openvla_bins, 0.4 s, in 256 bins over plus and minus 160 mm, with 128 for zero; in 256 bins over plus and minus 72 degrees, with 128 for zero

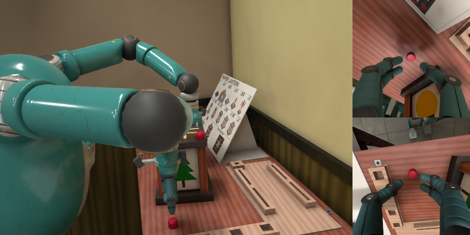R -13 215 836, 7 96 27, -7 -27 96, 35, tips 0 -26 145, 12 26 146, -12 26 146. L 61 110 1185, 8 96 28, 71 14 -69, 34, tips 0 27 145, 12 -25 146, -12 -25 146. Base. Camera 506, -9 -96 -27

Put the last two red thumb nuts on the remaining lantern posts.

129 134 130 128 123 127 71 128 128 128 128 128 128 128 128 128 128 135 129 128 130 128 70 128 128 128 128 128 128 128 128 128 128 128 128
